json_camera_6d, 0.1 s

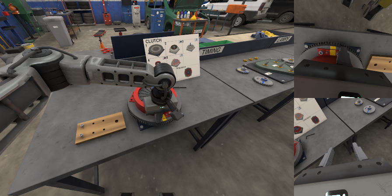R 530 -3 305, 7 -7 100, 100 6 -6, 60. L 47 91 431, 1 72 69, -98 16 -15, 0. Base. Head 0 44. Camera 438, 0 -72 -70
{"right": {"position": [0.530, -0.003, 0.305], "rotation": [0.057, -0.996, -0.074, 0.996, 0.062, -0.065], "gripper": 0.060}, "left": {"position": [0.047, 0.091, 0.431], "rotation": [0.217, 0.677, -0.704, -0.976, 0.155, -0.151], "gripper": 0.000}, "base": [0.000, 0.000, 0.000], "head": [0.001, 0.769]}

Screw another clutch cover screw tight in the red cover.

{"right": {"position": [0.533, -0.002, 0.306], "rotation": [0.059, -0.996, -0.074, 0.996, 0.063, -0.064], "gripper": 0.060}, "left": {"position": [0.060, 0.091, 0.432], "rotation": [0.300, 0.662, -0.686, -0.954, 0.208, -0.217], "gripper": 0.026}, "base": [0.000, 0.000, 0.000], "head": [0.002, 0.769]}
